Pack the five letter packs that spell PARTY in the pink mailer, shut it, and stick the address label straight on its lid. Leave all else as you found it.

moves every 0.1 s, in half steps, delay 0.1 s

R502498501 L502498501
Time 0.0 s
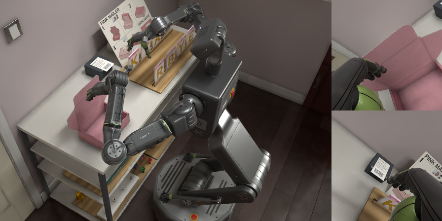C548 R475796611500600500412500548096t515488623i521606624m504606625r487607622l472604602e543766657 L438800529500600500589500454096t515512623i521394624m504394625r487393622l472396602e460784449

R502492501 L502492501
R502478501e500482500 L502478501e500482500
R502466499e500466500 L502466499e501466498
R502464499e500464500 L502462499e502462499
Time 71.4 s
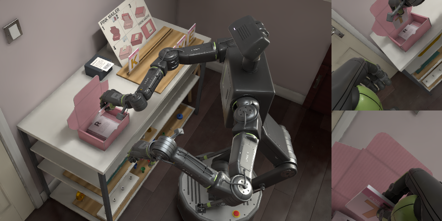C548 R437820538459588523423453543003t515534624i522552626m504552624r487550622l473549609e512782584 L489790443500600500576500435039t515480624i521426625m504426626r488425622l473423609e569775406

hold
hold
hold
R493528510503494505500
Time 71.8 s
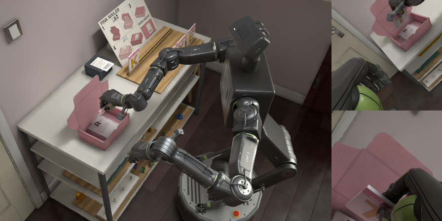C548 R437821538459588523423453543003t515534624i522552626m504552624r487550622l473549609e512782584 L489790443500600500576500435039t515480624i521426625m504426626r488425622l473423609e569775406

R483556516508490509500
R478568518510490509500e510548501
R479562514508490509500t499509498i498493498r500499500e513546500
R488538511505492506500t499503499i499498499e508532500
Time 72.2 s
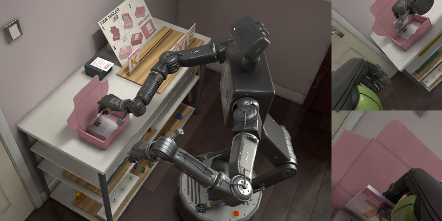C548 R433832540453585525423447535003t515534624i522552626m504552624r487550622l473549609e513789585 L489790443500600500576500435039t515480624i521426625m504426626r488425622l473423609e569775406

R498510506t500499500i500501500m500501500r500501500l500501500e502510499
R501498502t500497500i501503500m500503500r500504500l500504500
R502498501499502498500t500502499i501502500m500501500r500500499l500501500
R507506498493504489500t500500499i501505500m500502500r500502500l500502500
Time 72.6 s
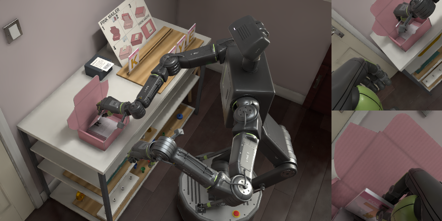C548 R431836541452584525422446533006t515531625i522551626m504554624r487552622l473552609e514792586 L489790443500600500576500435039t515480624i521426625m504426626r488425622l473423609e569775406

R516514495487504481500t500497499i501505499m500506500r500505500l500504500
R519518491484504476500t500489499i501522498m500513500r500515500l499518500
R519520491485506474500t500496500i500514499m500507501r500508500l499511500
R519520491485506474500t500491501i499517500m500512501r501510500l500513500
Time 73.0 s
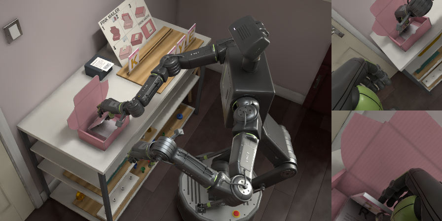C548 R435840539467593517416463541025t515524624i523565625m504563625r487563622l472564609e515793585 L489790443500600500576500435039t515480624i521426625m504426626r488425622l473423609e569775406

R519520491487506475500i499506501r500509500l500510500
R519518491486506477500t500492500i499507500m500510500r500510500l500512500
R519518491486504477500r500509500l500508500
R514510496490502484500r500505500
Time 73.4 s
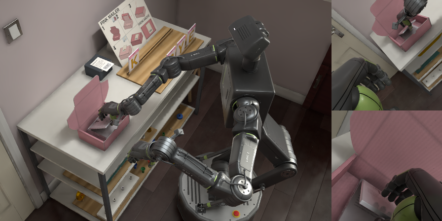C548 R440845536486599508413484547041t515517624i521574625m504573625r487573622l472576609e515794582 L489790443500600500576500435039t515480624i521426625m504426626r488425622l473423609e569775406

R506502500t500499500
hold
hold
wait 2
R501496504
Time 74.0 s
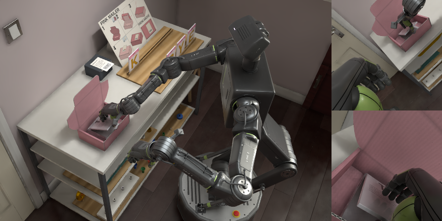C548 R440846536488599506413486547044t515516624i521575625m504574625r487575622l472577609e515794582 L489790443500600500576500435039t515480624i521426625m504426626r488425622l473423609e569775406

hold
hold
R503498503
hold
hold
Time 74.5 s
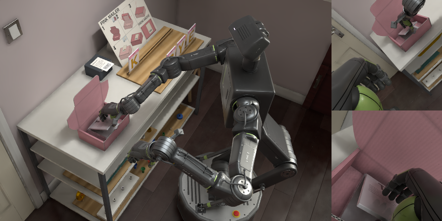C548 R440846536488599506413486547044t515516624i521575625m504574625r487575622l472577609e515794583 L489790443500600500576500435039t515480624i521426625m504426626r488425622l473423609e569775406

hold
R510452501495502490500e488456507
R519408508489502480500e478422523
R529400534491502483500t500501500e484428558
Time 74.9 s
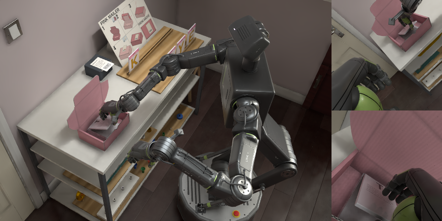C548 R442837537495600503413494549044t515516624i521575625m504574625r487575622l472577609e513786586 L489790443500600500576500435039t515480624i521426625m504426626r488425622l473423609e569775406

R541422563495500490500t500503500e493458586
R550438584497500495500e503480601
R552452591e512486604
R555464594e520490605
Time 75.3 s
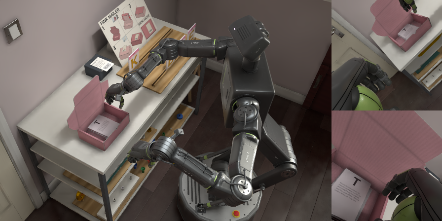C548 R451823552499600500413499549041t515518624i521575625m504574625r487575622l472577609e513780607 L489790443500600500576500435039t515480624i521426625m504426626r488425622l473423609e569775406

R557474595t500501500e528496601
R558482597i500499500e537500599
R560490598e544498597
R560496598
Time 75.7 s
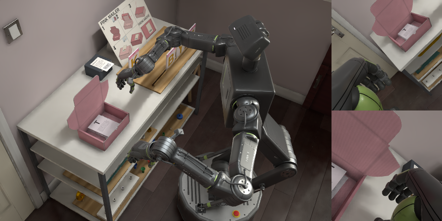C548 R463819573499600500413499549040t515519624i521574625m504574625r487575622l472577609e520779629 L489790443500600500576500435039t515480624i521426625m504426626r488425622l473423609e570775406

R561498596t500501500i500501500r500499500
R561498596i500500501m500499500
R561498596
R561498596i500499500
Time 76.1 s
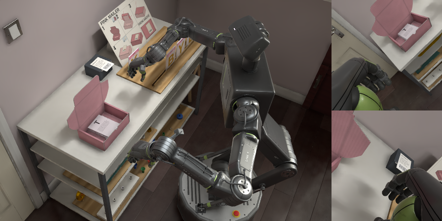C548 R476819594499600500413499549039t515520624i521574626m504574625r487574622l472577609e535780649 L489790443500600500576500435039t515480624i521426625m504426626r488425622l473423609e569775406

R559498595t500502500i500498499l500499500e590486574
R559500595499500498500t500501500i500499499e602482571
R561498596
R561498594
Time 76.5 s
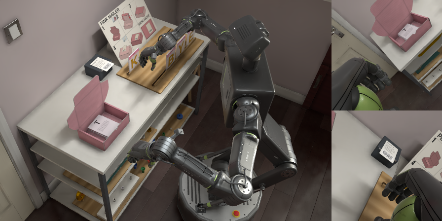C548 R489819615500600500413500549037t515521624i521573625m504573625r487574622l472576609e557776664 L489790443500600500576500435039t515480624i521426625m504426626r488425622l473423609e569775406

R559498593r500499500
R559498593500500500500
R559498593
R561498596
